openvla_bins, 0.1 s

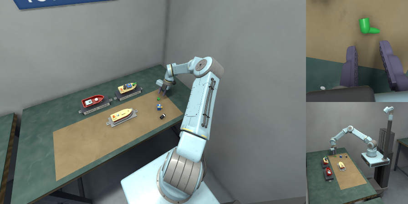R 77 -60 948, -27 79 54, -81 -50 32, 29. Base. Camera 714, 0 -67 -74

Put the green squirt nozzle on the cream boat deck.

124 135 130 119 120 136 102 128 128 128
